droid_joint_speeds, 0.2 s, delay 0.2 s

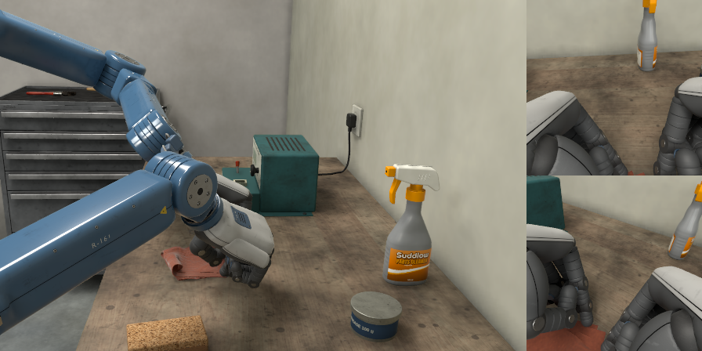R joints 41 31 -51 99 53 -62 40, 727 -4 18, -21 41 -89, 94 33 -8, 0, tips 30 62 114, 24 68 177, 9 62 106, -14 57 94, -32 55 85. L joints 64 41 -88 112 25 -67 118, 735 59 18, 15 -46 -88, -91 -41 6, 0, tips 30 -63 114, 25 -68 177, 9 -62 106, -14 -57 94, -31 -55 85. Torso joints 468. Camera 762 -856 469, 3 95 -30, 100 -2 4

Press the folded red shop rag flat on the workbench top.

[0.00, 0.00, 0.00, 0.01, 0.00, -0.01, 0.01, 1.00, 0.000, 0.000, 0.000, 0.000, 0.000, 0.000, 0.000, 0.000, 0.000, 0.000, 0.000, 0.000, 0.000, 0.000, 0.000, 0.00, 0.00, 0.01, 0.01, 0.00, -0.01, 0.00, 1.00, 0.000, 0.000, 0.000, 0.000, 0.005, -0.006, 0.000, 0.000, 0.000, 0.000, 0.000, 0.000, 0.000, 0.000, 0.000, 0.000]
